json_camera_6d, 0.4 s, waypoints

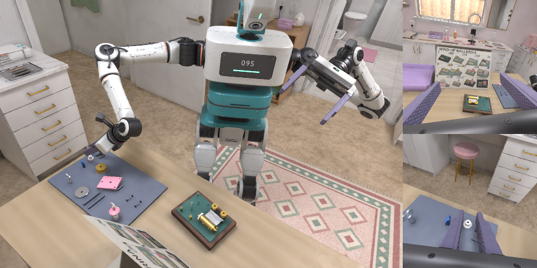R -431 60 1004, -76 31 57, 32 -58 75, 26. L 286 -83 722, -69 62 -36, -72 -64 27, 128. Base. Camera 1562, 6 -78 -62
{"right": {"position": [-0.431, 0.060, 1.004], "rotation": [-0.566, -0.751, -0.341, 0.323, -0.583, 0.746], "gripper": 0.026}, "left": {"position": [0.286, -0.083, 0.722], "rotation": [0.063, -0.447, -0.892, -0.717, -0.642, 0.271], "gripper": 0.128}, "base": [0.000, 0.000, 0.000]}

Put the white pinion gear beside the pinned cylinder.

{"right": {"position": [-0.440, 0.080, 1.024], "rotation": [-0.563, -0.756, -0.335, 0.323, -0.574, 0.753], "gripper": 0.026}, "left": {"position": [0.286, -0.083, 0.722], "rotation": [0.063, -0.447, -0.892, -0.717, -0.642, 0.271], "gripper": 0.128}, "base": [0.000, 0.000, 0.000]}
